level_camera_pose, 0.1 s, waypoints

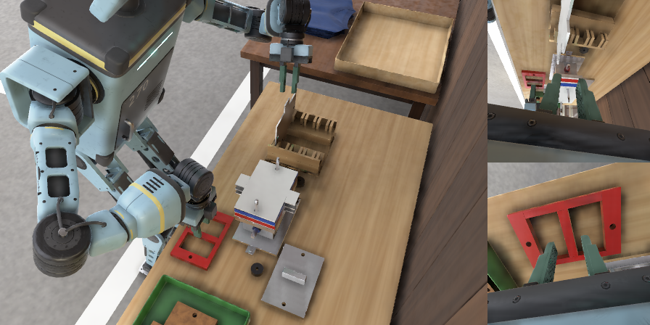R -132 948 578, -1 100 -1, 41 1 91, 36. L 111 768 919, -6 84 -53, 92 -16 -37, 23. Base. Camera 1005, -2 77 64, 100 2 0
R467737394499600499541501591036 L528692480494584447592484463023 B500500500

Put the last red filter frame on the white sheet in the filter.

R467737394499600499540501591036 L530701489479585451592499460023
